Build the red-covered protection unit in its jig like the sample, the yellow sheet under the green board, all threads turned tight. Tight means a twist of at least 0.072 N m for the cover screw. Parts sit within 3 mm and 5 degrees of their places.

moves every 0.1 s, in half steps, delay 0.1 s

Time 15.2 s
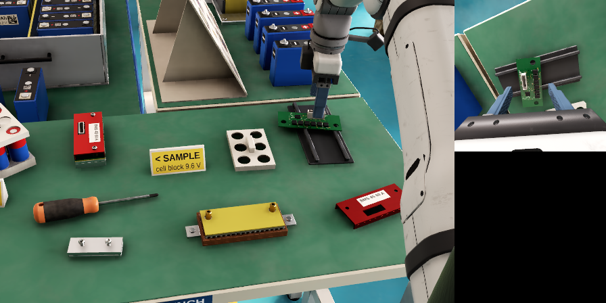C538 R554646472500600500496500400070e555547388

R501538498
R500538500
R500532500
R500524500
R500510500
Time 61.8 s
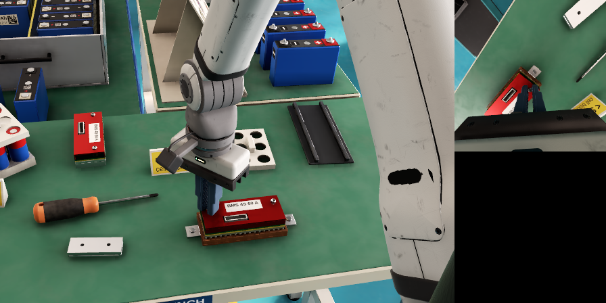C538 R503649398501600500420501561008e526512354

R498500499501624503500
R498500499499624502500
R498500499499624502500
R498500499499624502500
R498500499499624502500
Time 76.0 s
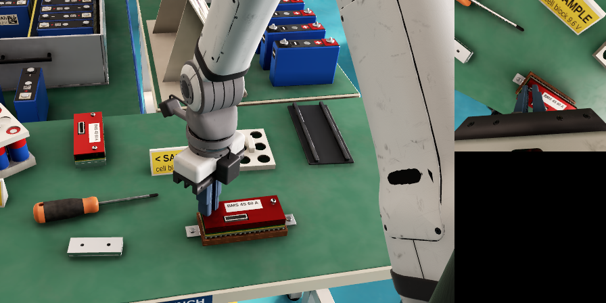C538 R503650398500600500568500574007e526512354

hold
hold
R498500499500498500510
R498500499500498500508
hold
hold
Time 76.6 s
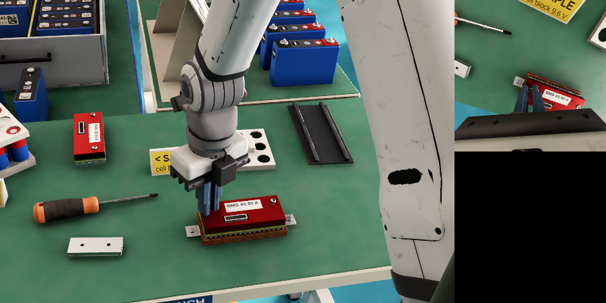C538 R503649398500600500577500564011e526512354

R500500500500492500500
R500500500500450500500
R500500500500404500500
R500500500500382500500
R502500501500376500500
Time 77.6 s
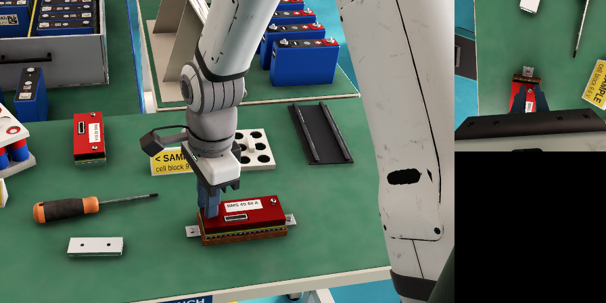C538 R503650398500600500444500583015e526512354

R500500500501376498500
R500500500500376500500
R500500500500376500500
R500500500500376500500
R500500500501376498500
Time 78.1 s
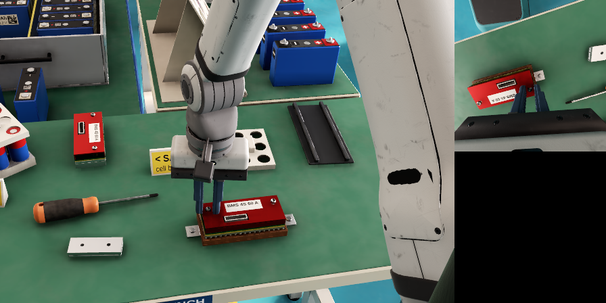C538 R503650398500600500401500485015e526512354

R500500500501376498500
R501500498500376500500
R501498498500376500500
R500498500501376498500
R500500500501376498500
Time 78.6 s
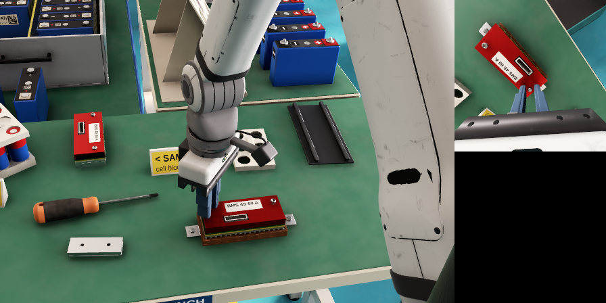C538 R503650398500600500470500405015e526512354

R500500500500376500500
R500500500500376500500
R500500500501376498500
R500500500501376498500
R500500500500384500500
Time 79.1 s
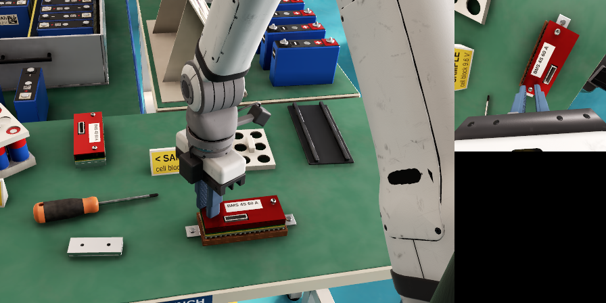C538 R503650398500600500573500432015e526512354

R500498500500426500500
R500498500500472500500
hold
hold
R500500500500500500485
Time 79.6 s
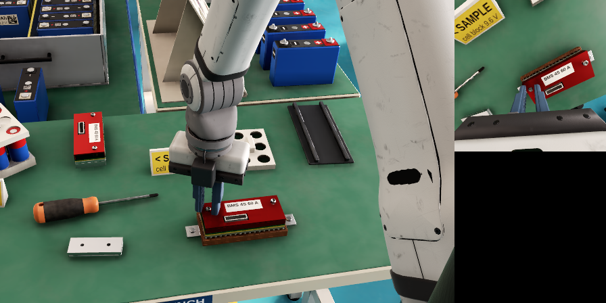C538 R503650398500600500598500481015e526512354

hold
hold
hold
R498500499500508500500
R498500499502550501500
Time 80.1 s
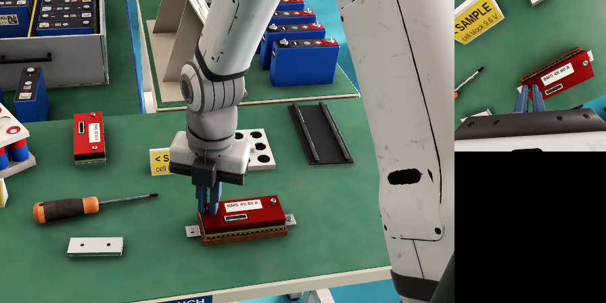C538 R503650398500600500598500481007e526512354

R498500499502596501500
R498500499499620502500
R500500500499624502500
R500500500499624502500
R500500500499624502500
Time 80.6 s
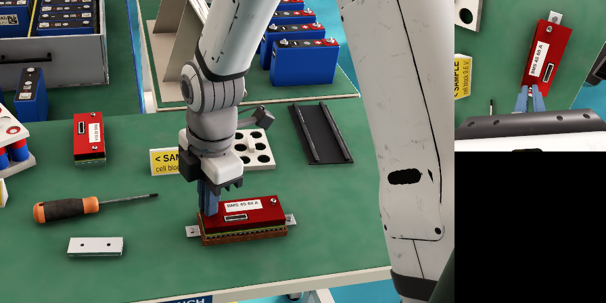C538 R503650398500600500546500411007e526512354

R500500500499624502500
R498500499500624500500
R498500499500624500500
R498500499499624502500
R498500499499624502500
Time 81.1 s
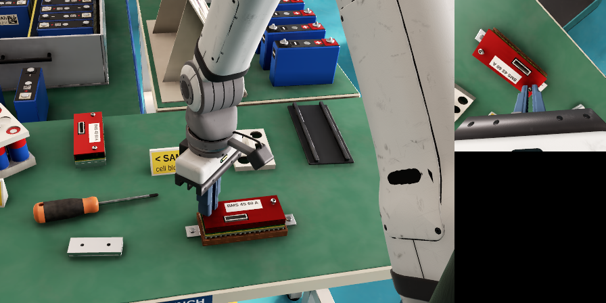C538 R503650398500600500440500420007e526512354

R498500499499624502500
R498500499499624502500
R498500499499624502500
R498500499499624502500
R498500499499624502500
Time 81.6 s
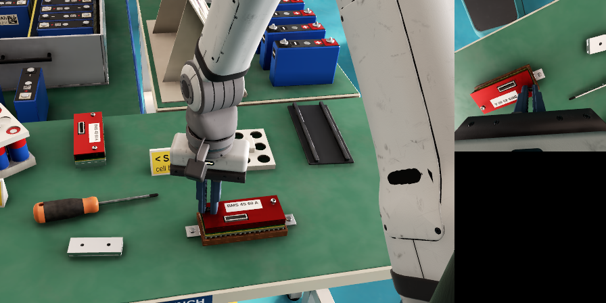C538 R503650398500600500402500520007e526512354

R498500499501624503500
R498500499501624503500
R498500499499624502500
R498500499499624502500
R498500499500624500500
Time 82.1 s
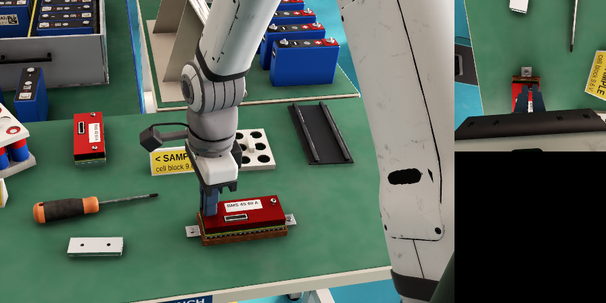C538 R503650398500600500475500597007e526512354

R498500499500624500500
R498500499499624502500
R498500499501616503500
R498500499502574501500
R498500499500530500500
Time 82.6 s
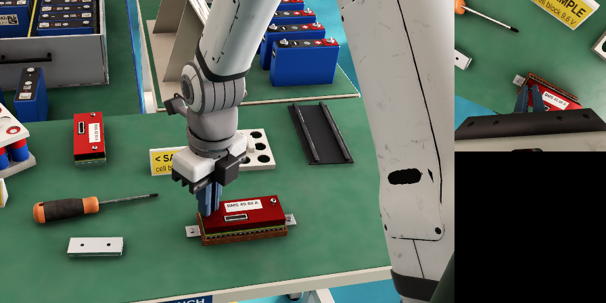C538 R503650398500600500573500568007e526512354

hold
hold
R498500499500498500510
R498500499500498500508
hold
hold
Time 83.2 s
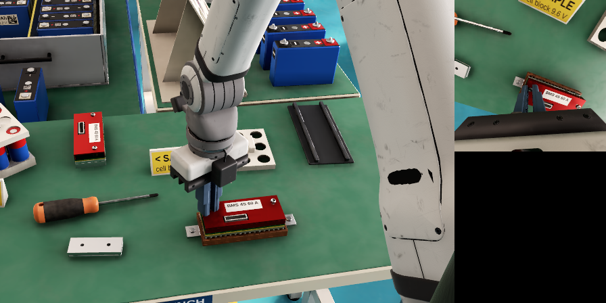C538 R503650398500600500577500564013e526512354

R500500500500490500500
R500498500500450500500
R500496500500404500500
R500494500500382500500
R500492500500378500500
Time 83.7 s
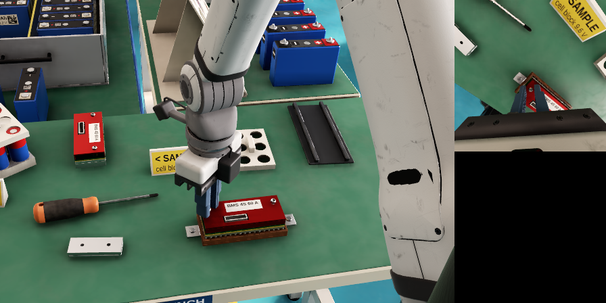C538 R503649398500600500540500592015e526512354

R500492500500376500500
R500494500501376498500
R500496500501376498500
R500498500500376500500
R500500500500376500500
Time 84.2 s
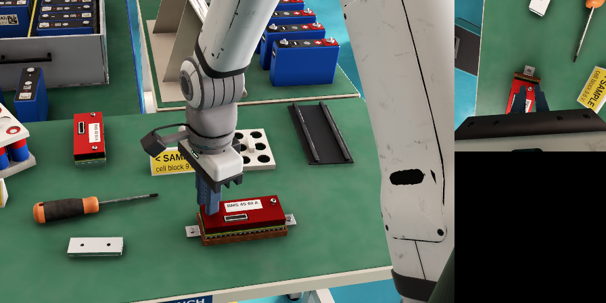C538 R503648398500600500435500576015e527511353

R502500501501376498500
R501500498501376498500
R500500500500376500500
R500500500500376500500
R500500500501376498500
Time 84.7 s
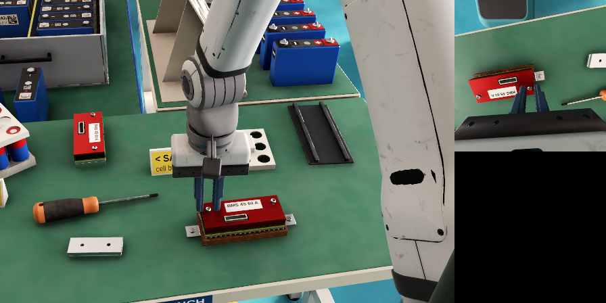C538 R503648398499600500403499475015e527511353

R500498500501376498500
R500498500501376498500
R500500500501376498500
R500500500501376498500
R500500500500376500500
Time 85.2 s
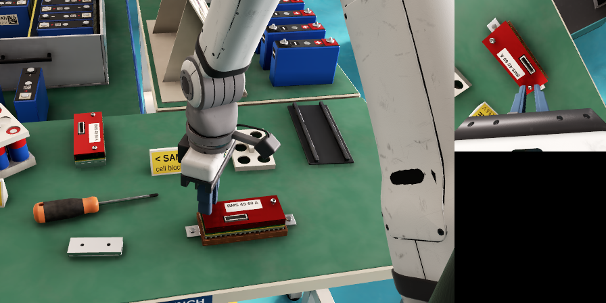C538 R503648398500600500481500402015e527511353

R500500500500376500500
R501500498501376498500
R501500498501376498500
R500498500500376500500
R500500500500376500500
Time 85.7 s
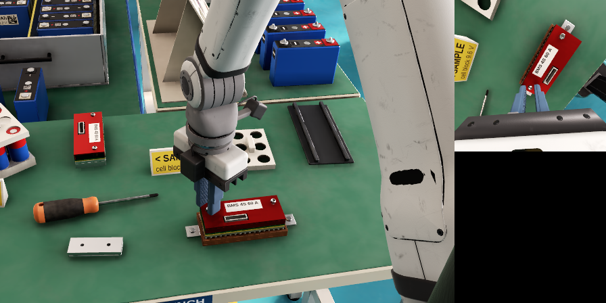C538 R503648398500600500580500440015e527511353

R500500500501376498500
R500500500501384498500
R500498500500426500500
R500500500500470500500
hold
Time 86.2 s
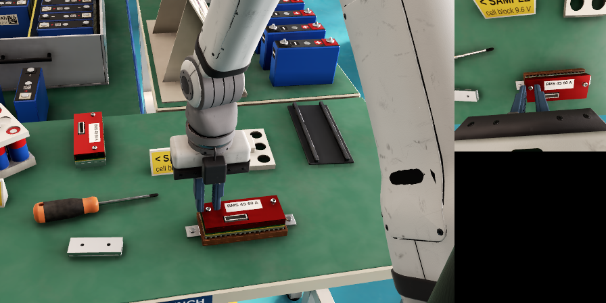C538 R503648398500600500597500525015e527511353

hold
R500498500500502500485
hold
hold
R500500500
hold
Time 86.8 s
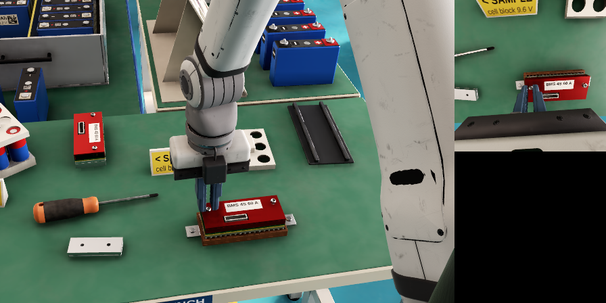C538 R503648398500600500597500525005e527511353

hold
hold
R500506500
R500512500500508500500
R500514500500550500500
R500512500499594502500
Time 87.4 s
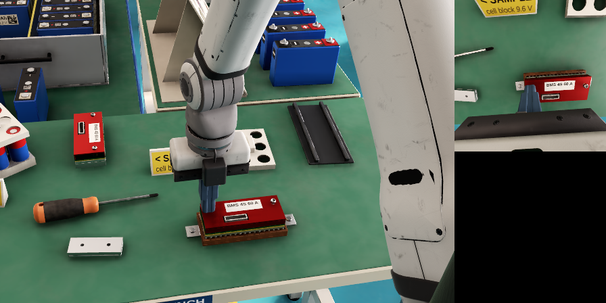C538 R503649398500600500597500523000e526512354

R500512500499618502500
R500514500499624502500
R501514498500626500500
R501516498498626499500
R501516498497626501500
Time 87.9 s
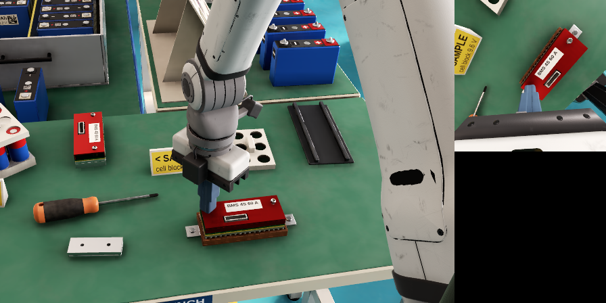C538 R503649398500600501573501432000e526512354

R499518497499626502500
R499518497499626502500
R499518497497624501500
R499520497497624501500
R499520497497626501500
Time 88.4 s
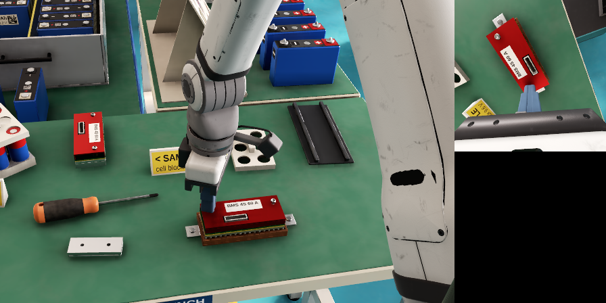C538 R503649398500600501470501405000e526512354

R498522499497626501500
R498522499497626501500
R498522499499624502500
R498522499499624502500
R498522499499626502500
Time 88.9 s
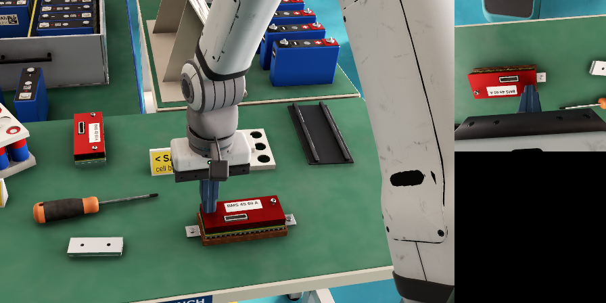C538 R504649398500600501401500486000e526512354

R498522499499626502500
R498522499499626502500
R497522501499624502500
R497522501499624502500
R497522501499626502500
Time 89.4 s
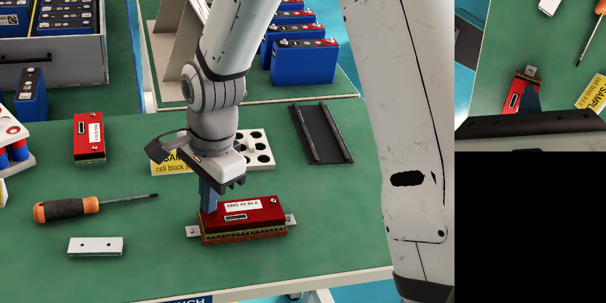C538 R503649398500600501444500583000e526512354

R497522501499626502500
R497522501499626502500
R496522500499626502500
R496520500499618502500
R496506500499576502500
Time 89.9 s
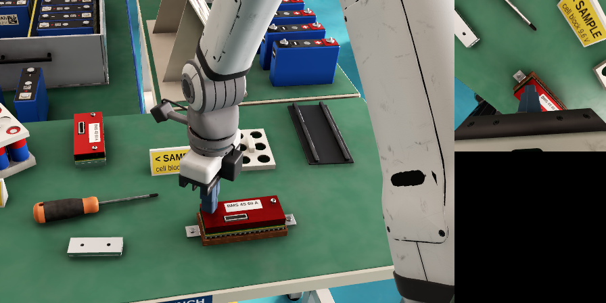C538 R504649398500600500551499586000e526512354

R496492500499532502500
R496490500
hold
R500498500
hold
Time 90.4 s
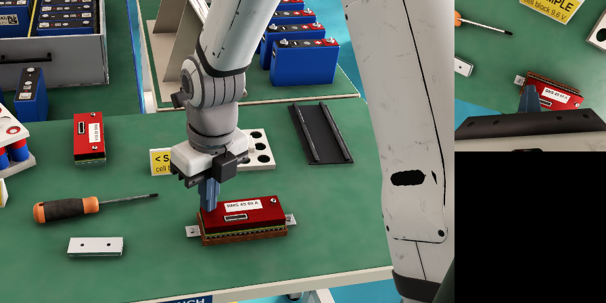C538 R503648398500600500577500564000e527511353

R500498500500496500518
R502492501500482500500
R506486501500464500500
R512486503503434499500
R518492504501410498500
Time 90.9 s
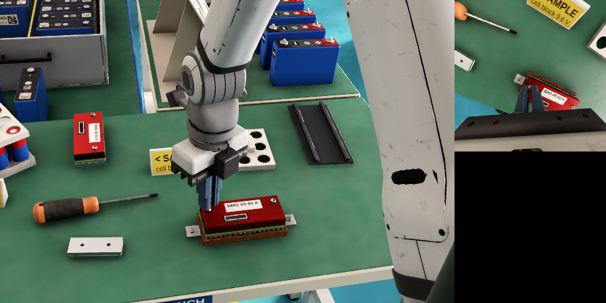C538 R504646398500600500568500574010e528510352

R521498504500394500500
R521500504500386500500
R521498504500384500500
R520498505501384498500
R522500506501382498500
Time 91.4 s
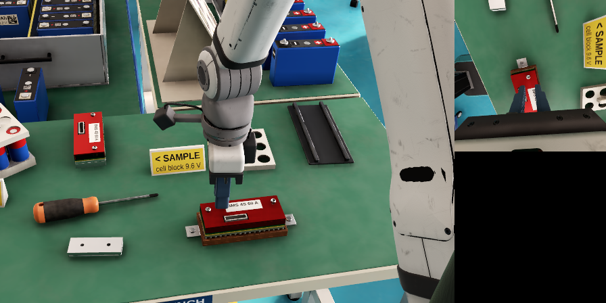C538 R509645399500600500481500598018e531509352

R523500505501382498500
R523500505500384500500
R521500504500384500500
R520502505501382498500
R522500506501382498500
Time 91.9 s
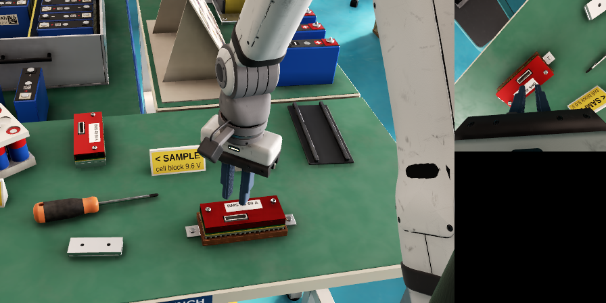C538 R515645401499600500405499532018e534509353

R523500505499384497500
R521500504501384498500
R521500504501384498500
R521500504501382498500
R523500505500382500500
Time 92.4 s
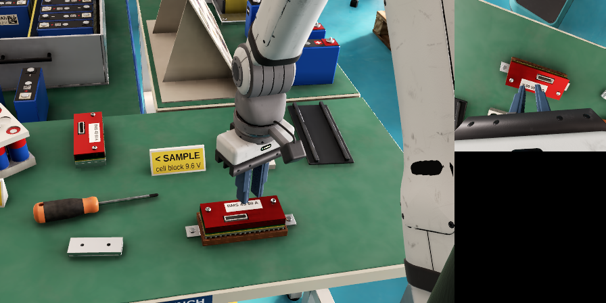C538 R520645402500600500426500433018e537508354

R523500505500384500500
R522500506501384498500
R520500505501382498500
R521504504501382498500
R521506504501386498500
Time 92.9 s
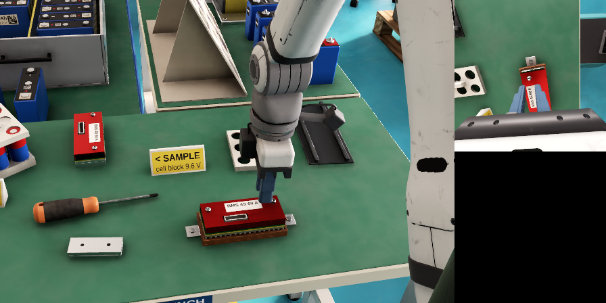C538 R526645404500600500523500403018e540508355

R517510503501398498500
R511512502501412498500
R506516501500438500500
R502514501500464500500
R500510500500484500500
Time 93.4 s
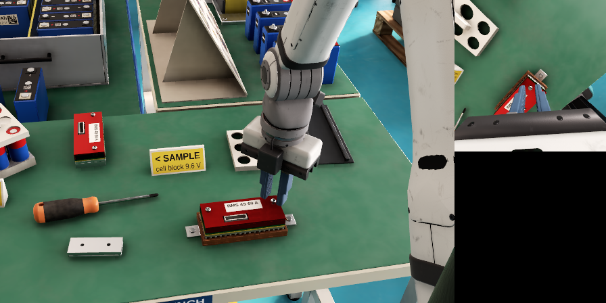C538 R530648404500600500588500452018e541510357

hold
hold
hold
R500498500500500500482
hold
hold
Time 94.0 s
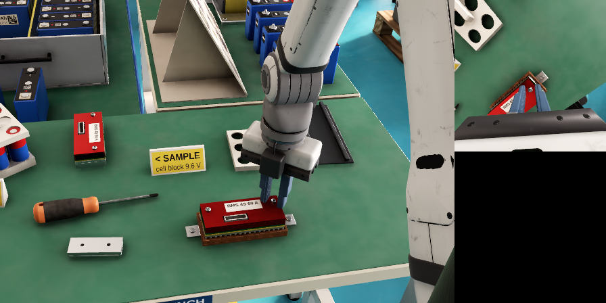C538 R530649404500600500591500459015e541510358

hold
hold
hold
R500500500500526500500
R500500500500574500500
R500500500500610500500
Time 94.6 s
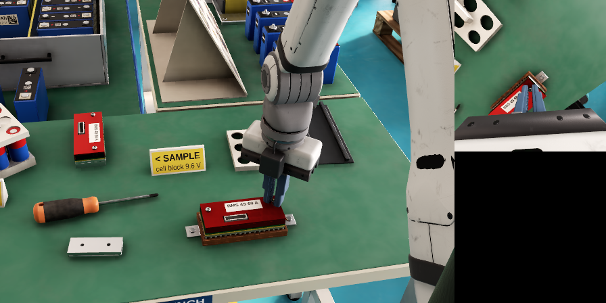C538 R530649404500600500588500453007e541510358

R500500500500622500500
R500500500499624502500
R499500502499624502500
R499500502499624502500
R500500500500624500500
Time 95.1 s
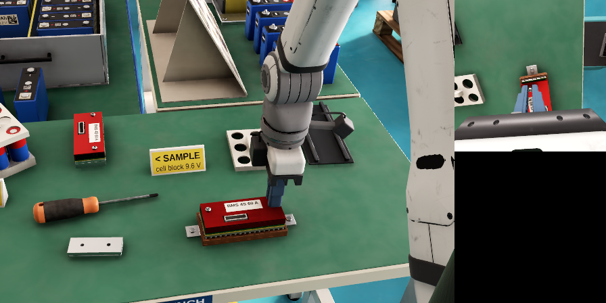C538 R530649404500600500502500400007e541511358

R500500500500624500500
R500500500500624500500
R500500500499624502500
R500500500501624503500
R500500500502624501500
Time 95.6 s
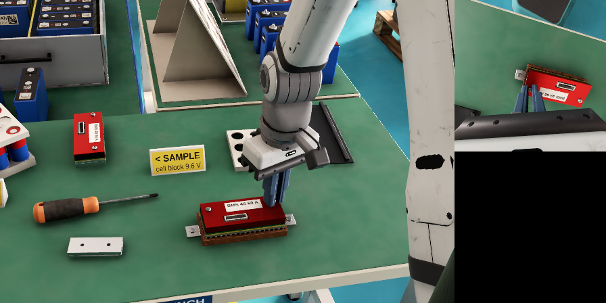C538 R530649404500600500411500455007e541511358

R500500500500624500500
R500500500499624502500
R500500500499624502500
R500500500500624500500
R500500500500624500500
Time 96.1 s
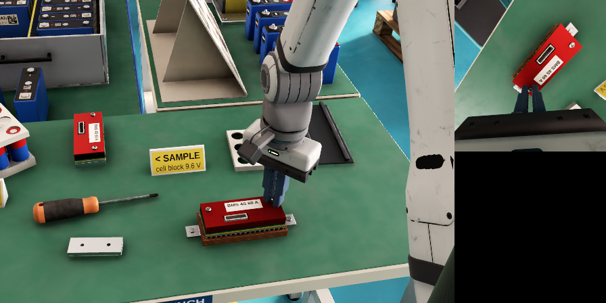C538 R530649404500600500421500561007e541511358

R500500500502624501500
R501500498501624503500
R501500498499624502500
R500500500499624502500
R500500500500624500500
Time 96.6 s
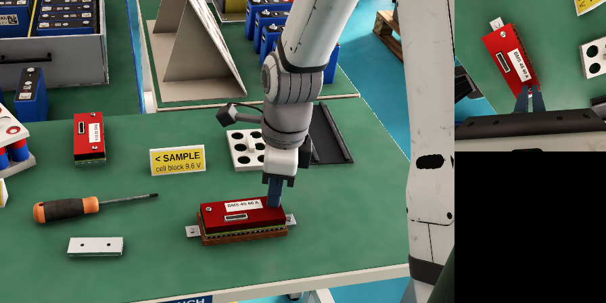C538 R530649404500600500521500598007e541511358

R500500500500624500500
R500500500500598500500
R500500500500550500500
R498500499500514500500
hold
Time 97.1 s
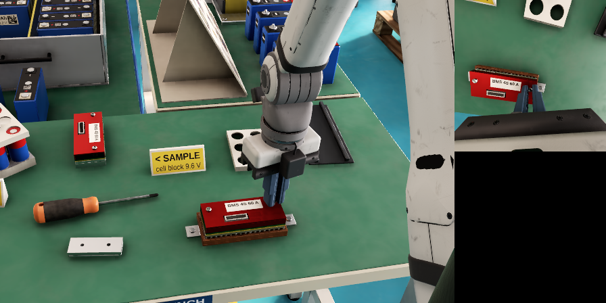C538 R530649404500600500589500545007e541511358

hold
hold
R500500500500500500510
R500500500500500500508
hold
hold
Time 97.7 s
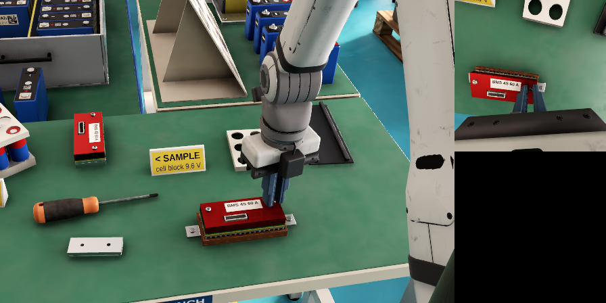C538 R530649404500600500589500545014e541511358

R500500500500474500500
R500500500500426500500
R500500500500390500500
R500500500500378500500
R500500500500376500500
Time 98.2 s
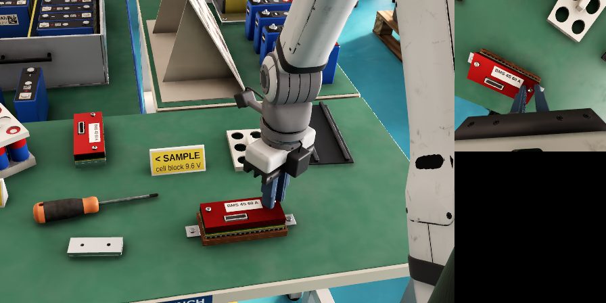C538 R529649404500600500561500579015e541511358

R500500500501376498500
R500498500501376498500
R501498498500376500500
R500500500500376500500
R500500500500376500500
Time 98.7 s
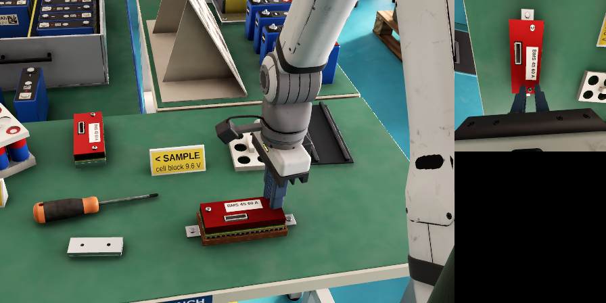C538 R530649404500600500455500589015e541511358

R500500500501374498500
R500500500501376498500
R500500500499376497500
R500500500498376499500
R500498500500376500500
